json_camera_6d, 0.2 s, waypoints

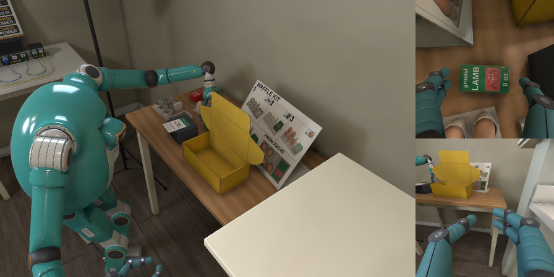R -154 360 841, 74 -32 59, 68 38 -63, 28, tips 0 -23 145, 12 22 147, -12 22 147. L 35 -115 1515, 15 96 25, -94 22 -27, 123, tips 0 71 145, 12 -69 147, -12 -69 147. Base. Camera 916, 0 -78 -62
{"right": {"position": [-0.154, 0.360, 0.841], "rotation": [0.024, -0.865, -0.501, 0.677, 0.383, -0.629], "gripper": 0.028, "thumb": [0.000, -0.023, 0.145], "index": [0.012, 0.022, 0.147], "middle": [-0.012, 0.022, 0.147]}, "left": {"position": [0.035, -0.115, 1.515], "rotation": [0.316, 0.191, -0.929, -0.937, 0.216, -0.274], "gripper": 0.123, "thumb": [0.000, 0.071, 0.145], "index": [0.012, -0.069, 0.147], "middle": [-0.012, -0.069, 0.147]}, "base": [0.000, 0.000, 0.000]}

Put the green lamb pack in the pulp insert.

{"right": {"position": [-0.154, 0.360, 0.841], "rotation": [0.024, -0.865, -0.501, 0.677, 0.383, -0.629], "gripper": 0.028, "thumb": [0.000, -0.023, 0.146], "index": [0.012, 0.022, 0.147], "middle": [-0.012, 0.022, 0.147]}, "left": {"position": [0.035, -0.100, 1.526], "rotation": [0.316, 0.190, -0.929, -0.937, 0.217, -0.275], "gripper": 0.123, "thumb": [0.000, 0.071, 0.145], "index": [0.012, -0.070, 0.146], "middle": [-0.012, -0.070, 0.146]}, "base": [0.000, 0.000, 0.000]}
